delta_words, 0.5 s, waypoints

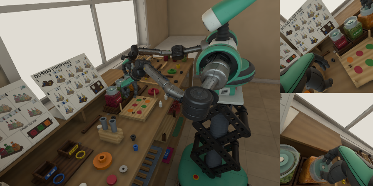R -149 499 1245, 2 100 0, -71 1 71, 26, tips 16 25 125, 24 66 126, 6 66 126, -10 43 56, -22 42 51. L -99 463 816, 1 100 0, 91 -1 -42, 31, tips 15 -24 124, 24 -70 125, 6 -70 125, -10 -40 66, -21 -39 59. Base. Camera 670, -5 48 87, 99 10 0

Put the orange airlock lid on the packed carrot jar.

R right 0 open 6t500498500i500504500m500504500r500497506l501497505 L right 0 open 1t500500500i500501500m500500500r500500500l500500500 B500500500
